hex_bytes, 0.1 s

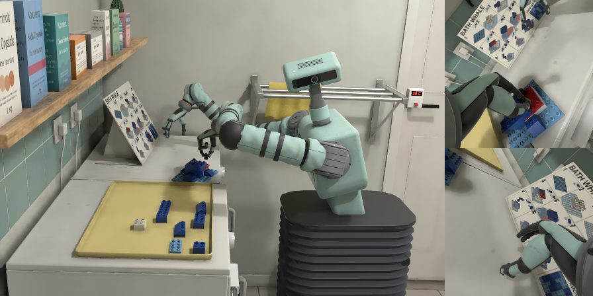R -183 601 2107, 1 100 0, -85 1 -53, 64, tips 13 1 104, 18 78 105, 3 78 105. L -41 598 1835, 0 100 0, 95 0 -32, 4, tips 14 -28 104, 13 -51 105, 5 -37 54. Base. Camera 1527, 1 30 95, 100 -4 0

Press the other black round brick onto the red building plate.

80080080080080080033B8008008008008008008008008007F8805863800800800FFF800800800800800800800800800800800800
